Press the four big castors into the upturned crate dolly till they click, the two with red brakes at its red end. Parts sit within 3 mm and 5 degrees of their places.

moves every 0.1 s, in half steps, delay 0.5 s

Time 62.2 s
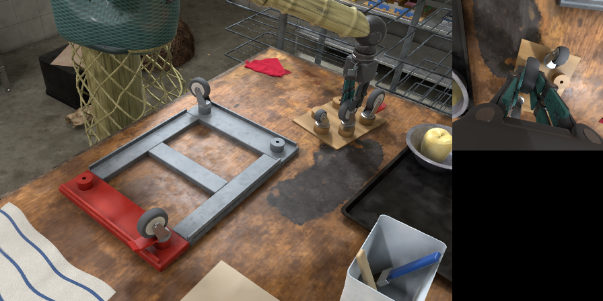C539 R603682539500600500438500578021e489587536

R406500453
R398502466
R397500481
R392500490501502502500e409480458
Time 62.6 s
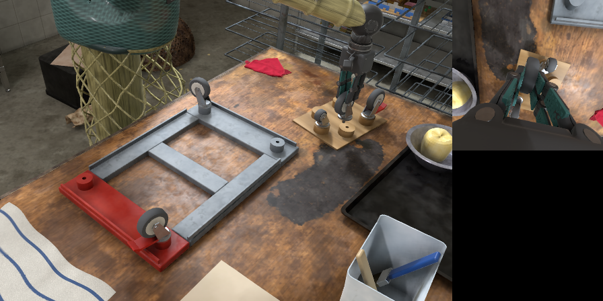C539 R595673532500600499438501578021e480580531

R399500498e411486462
R409502504
R427500508
R447500508
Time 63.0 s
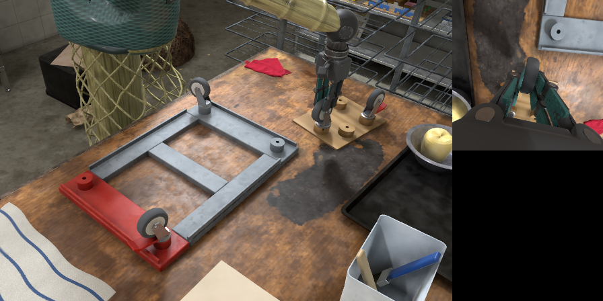C539 R575673522501600499437501578021e461575520

R469498505
R483498502
R494498501
hold
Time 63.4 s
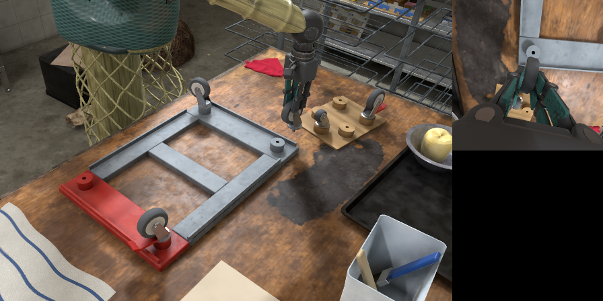C539 R553674521501600500438501579021e442571512

hold
hold
hold
R501498502
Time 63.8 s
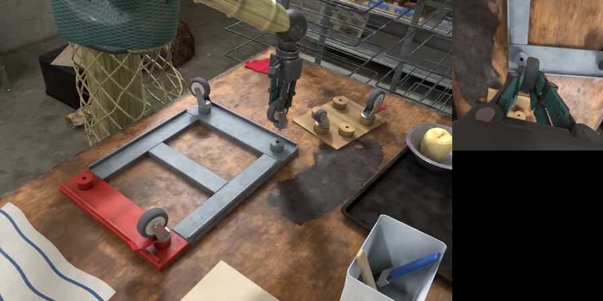C539 R544674522500600500438500579021e435569510

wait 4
R499500489
R497504477e493514490
R495506466
R494508464
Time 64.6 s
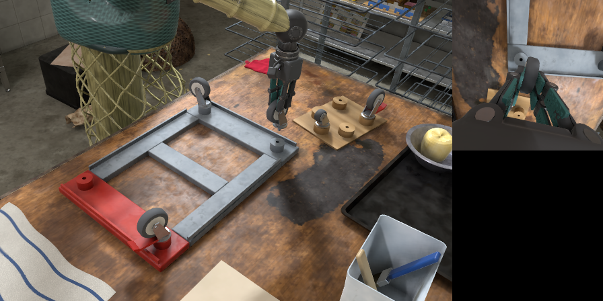C539 R544674522500600500438500579021e435569510

R497506474
R499506485
R498506492
R498508496
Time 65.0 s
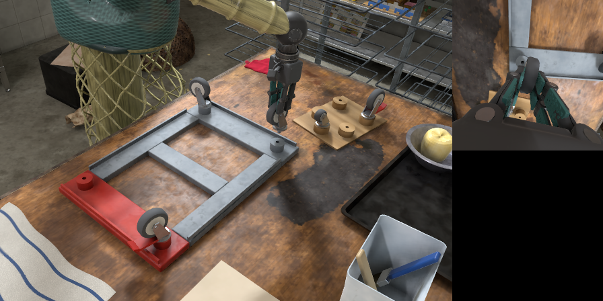C539 R544675519500600500438500579021e434570509

R499512498
R500516500
R499510503
R499502503
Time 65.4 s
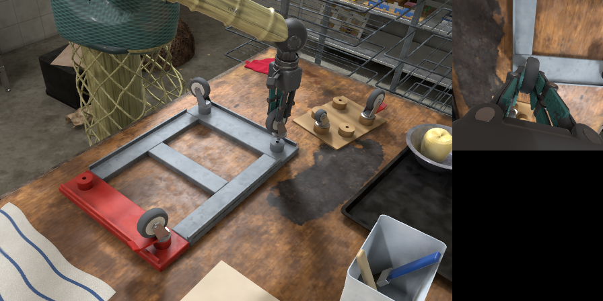C539 R543677513500600500438500579021e433572508

hold
hold
hold
R501508502
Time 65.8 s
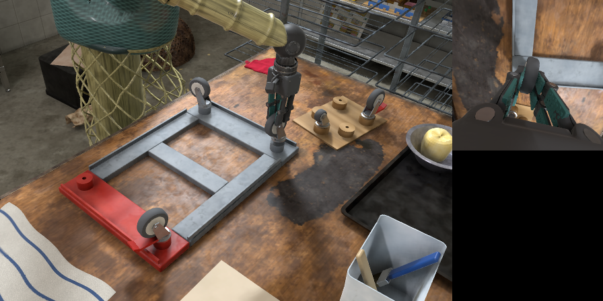C539 R543680512500600500438500579021e433574507

R502518504
R501524502e504516495
R500524500
R501528502
R501536502
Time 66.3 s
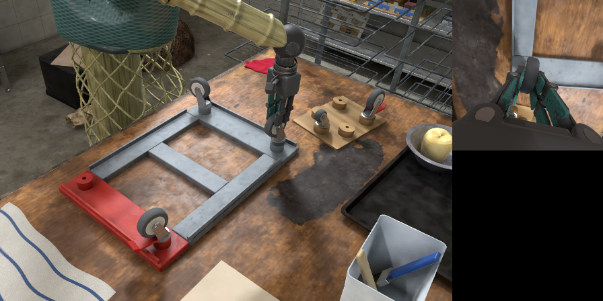C539 R543680513500600500438500579021e433574507

R501542502
hold
R501530502
R501514502
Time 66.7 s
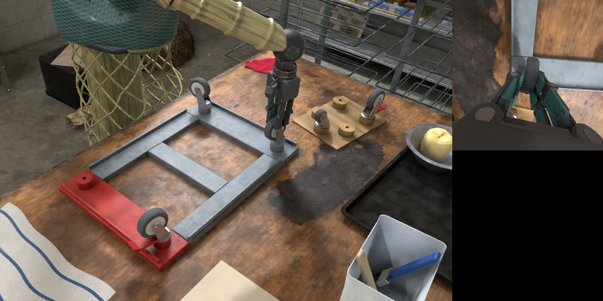C539 R543683513500600499438501579021e434575507

R501502502
R503492501
R503490501
R501490502
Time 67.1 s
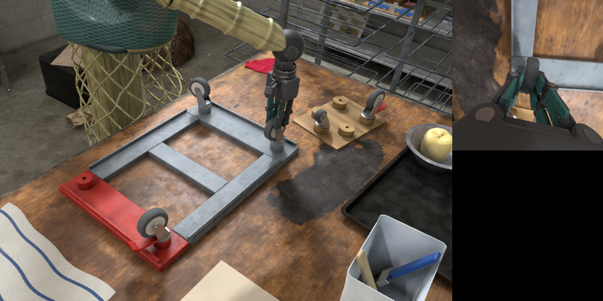C539 R543684513500600499438501579021e435575507

hold
hold
R501494502503498501534
R501498502e497508495
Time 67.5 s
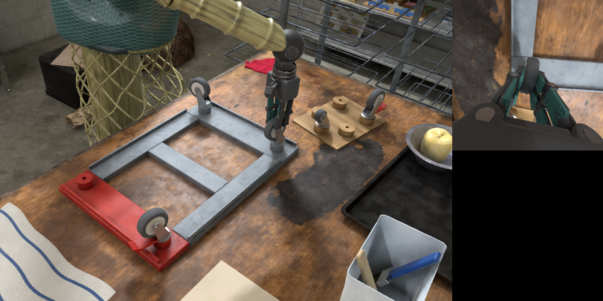C539 R543684513500600499438501579021e434575507

Re497510495
R499494503
R499482503
R501470502
R501464502
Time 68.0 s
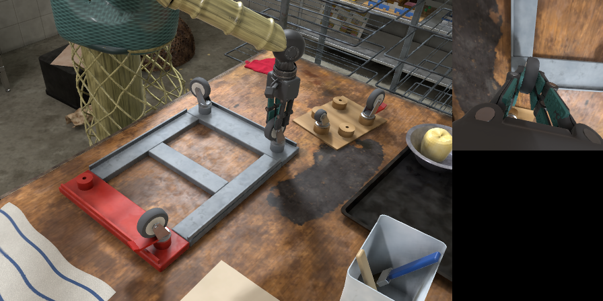C539 R543684512500600499438501579021e435575507

R504462503
R523466513
R544474526e538492516
R564486538498500501500e560498522
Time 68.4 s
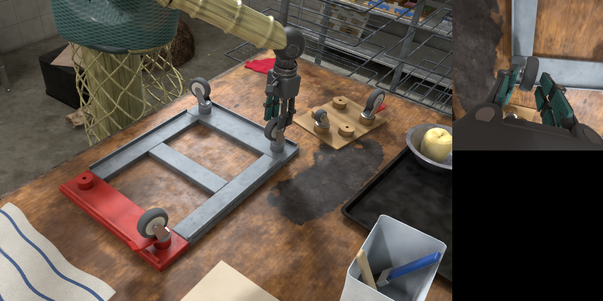C539 R543681513500600500438500578054e434575507

R576494543e572502529
R583500548e581504536
R588502550e584508539
R592504553e586512542
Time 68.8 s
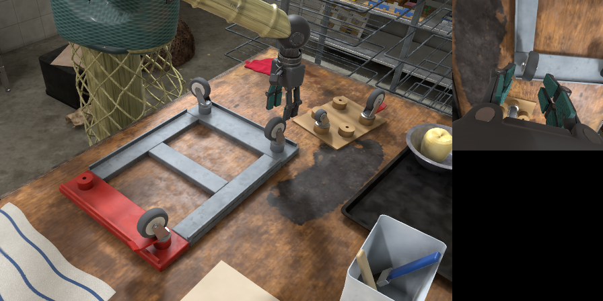C539 R546673514500600500438500578056e434571509

R593506554e585516545
R594506556e586520549
R593506554e583522553
R592506553e581528554
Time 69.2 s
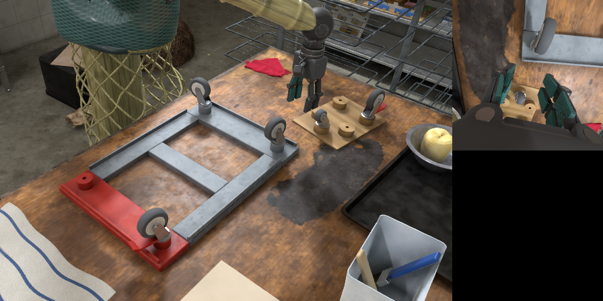C539 R563672524499600500438500578056e450572515

R592506553e579532558
R592506553e580534564
R592506553e577538567
R589506552e575542571
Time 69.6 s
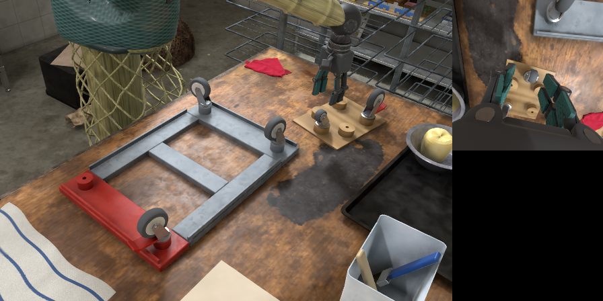C539 R584674536499600500438499578056e469575525

R586506549e571546573
R577504542
R566504535
R549502528
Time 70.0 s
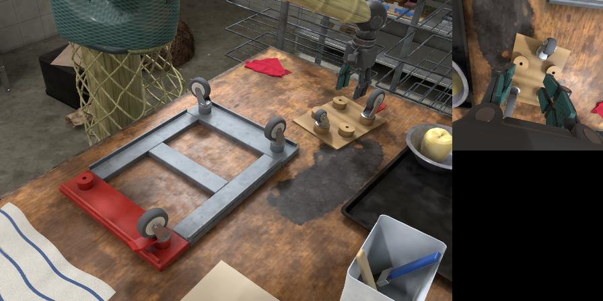C539 R605675547499600500438499578056e488582538

R535502520
R519500510
R509500504
hold
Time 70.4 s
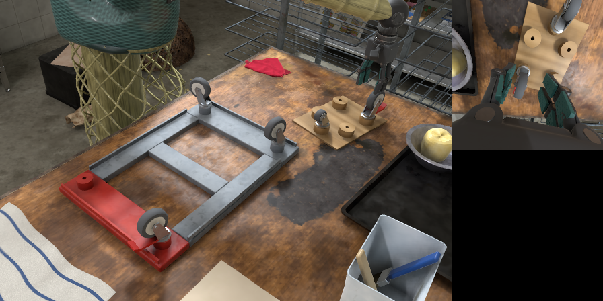C539 R623676557499600500438499578056e504593554

R500500500
hold
hold
R499498498
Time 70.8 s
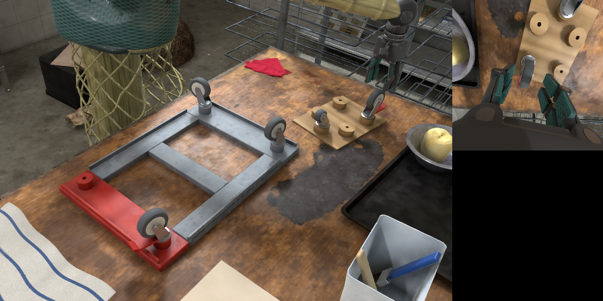C539 R630676561499600500438499578056e511599564

hold
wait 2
R500510500
R500522500
R500536500
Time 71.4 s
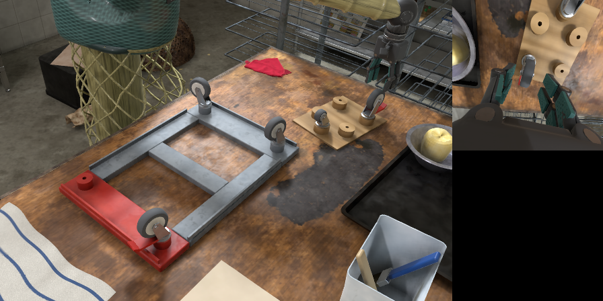C539 R630676561500600500438500578056e512599564

R500540500500498500500
R498536501
R498524501
R498512501
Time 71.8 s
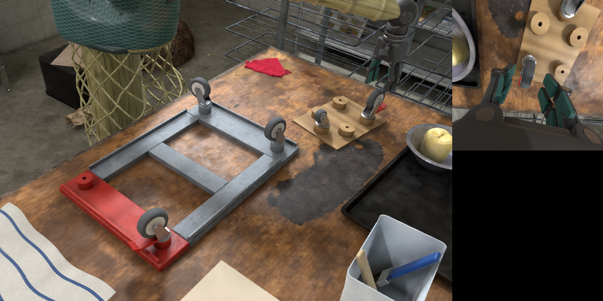C539 R630678560500600500438500578056e512599564

R500504500
hold
R501498502
R501498502500500500460
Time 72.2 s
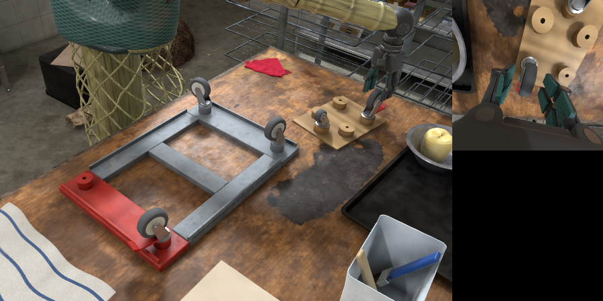C539 R630686560499600500437500578056e512603564

R498498501500500500460
R498500501500500500460
R500500500499500498463
R500500500
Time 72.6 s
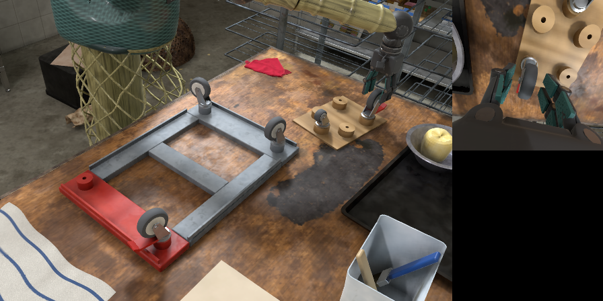C539 R630687560499600500437500578056e513604564

R500500500500500500500
R501498502
R500490500
R500478500e494494494
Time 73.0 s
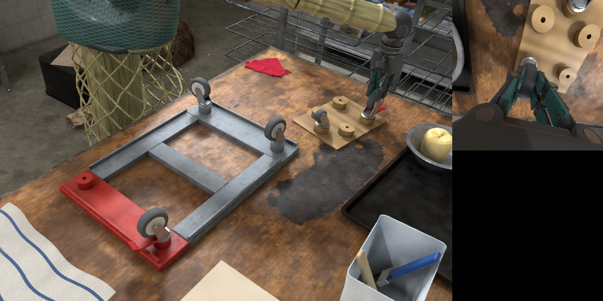C539 R630687560500600500437500578021e513604564

R499460498
R497448499
R486440499
R469438496
